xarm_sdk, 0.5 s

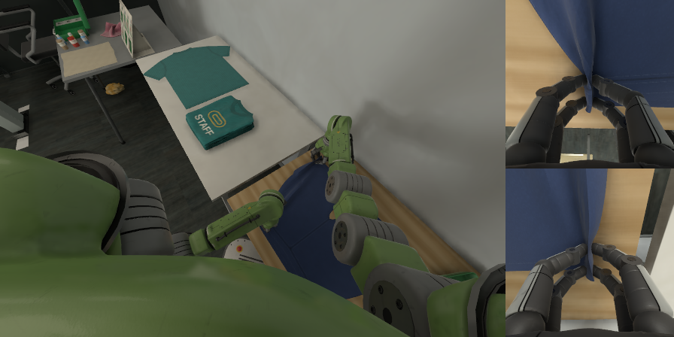R 642 -196 26, 0 0 -100, 67 74 0, 0, tips 18 -8 146, 18 8 147, -18 6 148, -18 -11 146. L 260 3 20, 0 0 -100, -67 -74 0, 1, tips 18 8 147, 18 -9 147, -18 -8 147, -18 9 146. Base. Camera 97 16 787, 46 12 -88, 26 -97 0
right.set_servo_cartesian([641.8, -196.0, 25.9, -180.0, -0.3, 137.9])
right.set_gripper_position(0)
right.move_thumb(18.1, -7.9, 145.9)
right.move_index(18.4, 7.5, 147.2)
right.move_middle(-18.4, 5.6, 147.7)
right.move_ring(-18.4, -11.0, 146.4)
left.set_servo_cartesian([260.0, 3.1, 19.5, -179.9, 0.0, -42.1])
left.set_gripper_position(6)
left.move_thumb(18.2, 7.8, 146.7)
left.move_index(18.4, -9.1, 147.4)
left.move_middle(-18.4, -8.3, 147.4)
left.move_ring(-18.4, 9.4, 146.1)
base.move(0.0, 0.0, 0.0)

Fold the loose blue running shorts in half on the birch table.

right.set_servo_cartesian([623.1, -215.5, 75.5, -180.0, -0.2, 137.9])
right.move_thumb(18.3, 19.5, 128.7)
right.move_index(18.4, -33.0, 117.7)
right.move_middle(-18.4, -34.3, 117.7)
right.move_ring(-18.4, 27.5, 120.2)
left.set_servo_cartesian([254.1, -1.7, 38.6, -179.9, 0.1, -42.1])
left.set_gripper_position(0)
left.move_thumb(18.3, -20.2, 129.0)
left.move_index(18.4, 32.3, 118.7)
left.move_middle(-18.4, 32.1, 118.3)
left.move_ring(-18.4, -28.2, 120.8)
